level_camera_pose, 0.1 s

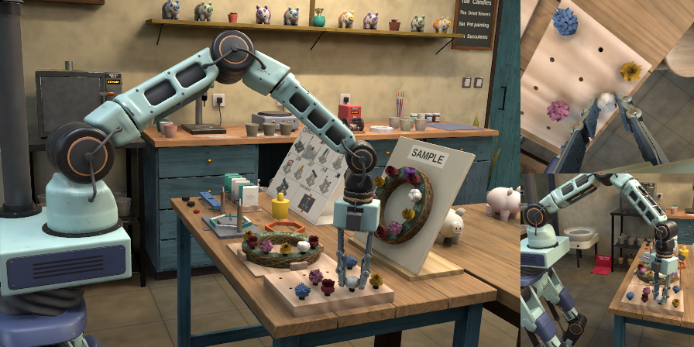R 224 489 1151, 0 100 0, 95 0 -31, 33. Base. Camera 551, 1 21 98, 100 -3 0
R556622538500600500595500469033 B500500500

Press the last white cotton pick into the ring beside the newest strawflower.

R556615538500600500595500469028
